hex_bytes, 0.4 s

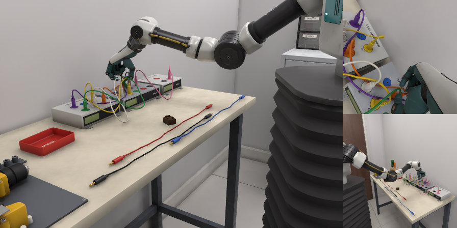R -187 304 1233, 2 99 14, -99 0 14, 8, tips 18 30 106, 18 63 108, 6 43 74, -10 41 66, -22 39 60. Base. Camera 390, 0 33 94, 100 1 0

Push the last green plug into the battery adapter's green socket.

7FD7FD814800800800F8680183B7F88037C77FA800800800800800800800800800800800800
